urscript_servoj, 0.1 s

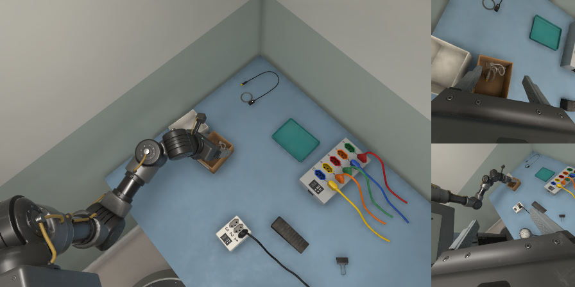R joints 86 38 -63 109 -66 28 -82, 476 -74 539, -16 77 -62, 93 -10 -35, 110. L joints 1 7 33 96 -38 -64 -145, 488 469 102, 53 11 -84, 41 -90 14, 89. Torso joints 925. Camera 397 23 1208, 8 38 -92, 91 -40 -9
servoj([1.5047, 0.6715, -1.1063, 1.8953, -1.1484, 0.4964, -1.4237]) # right
rq_move(0) # right
servoj([0.0229, 0.1254, 0.5797, 1.6671, -0.6679, -1.1111, -2.5352]) # left
rq_move(49) # left
set_torso([0.925])

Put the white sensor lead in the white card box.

servoj([1.5062, 0.6709, -1.1061, 1.8938, -1.1492, 0.4981, -1.4235]) # right
servoj([0.0455, 0.1216, 0.6145, 1.6030, -0.7143, -1.0644, -2.5611]) # left
rq_move(125) # left
set_torso([0.924])
